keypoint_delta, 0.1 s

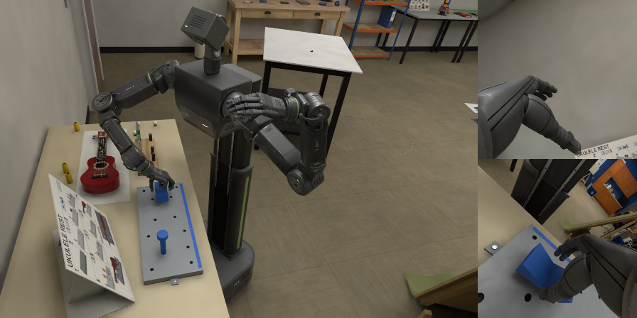R -239 946 1068, 0 100 -3, 96 1 29, 59, tips 12 4 105, 20 75 105, 5 75 106, -9 35 49, -18 34 44. L 38 412 777, -85 53 3, 49 75 45, 81, tips 13 10 103, 18 -89 104, 3 -90 105, -11 -90 102, -24 -88 86. Base. Camera 1844, 5 58 81, 100 -9 0

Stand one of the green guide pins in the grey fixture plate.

R490448505496502503506500500t500498500i500501500m500501500r500498505l500500503 L500500500
